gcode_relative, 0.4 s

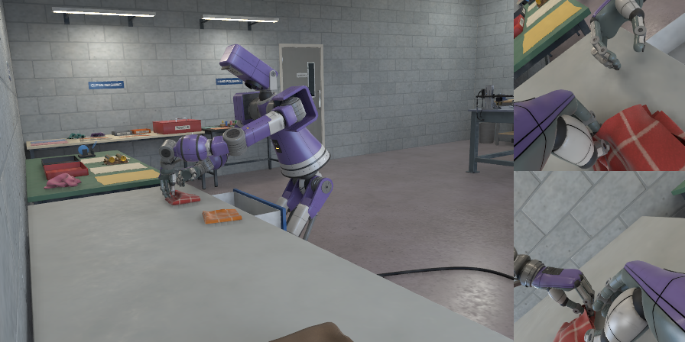R 477 -121 868, 30 92 -24, 95 -31 -1, 26, tips 15 26 124, 21 67 125, 4 67 125, -13 68 122. L 585 -33 828, 0 22 -98, 0 98 22, 0, tips 20 -48 121, 23 -61 127, 5 -49 123, -13 -49 122. Base. Camera 1126 1773 1257, -47 -86 -18, -87 48 -5

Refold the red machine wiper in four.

T1 G91 G1 X0.0 Y0.0 Z0.0 A0.0 B0.0 C0.0 S25.7
T2 G91 G1 X1.4 Y-0.4 Z-1.6 A1.0 B-0.4 C0.0 S0.0
